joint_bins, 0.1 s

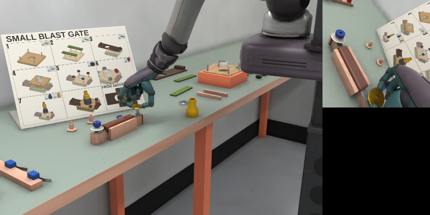R joints -69 67 -48 122 -33 -41 72, 449 184 54, 0 0 -100, 94 33 0, 17, tips 17 24 107, 17 68 107, 6 45 63, -10 42 56, -22 42 51. Torso joints 838. Base. Camera -133 1173 448, 43 -84 -32, -89 -45 0

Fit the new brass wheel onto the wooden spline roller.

128 129 129 127 129 128 128 5 127 128 128 128 128 128 128 128 128 128 129 128 128 128 128 128 128 128 128
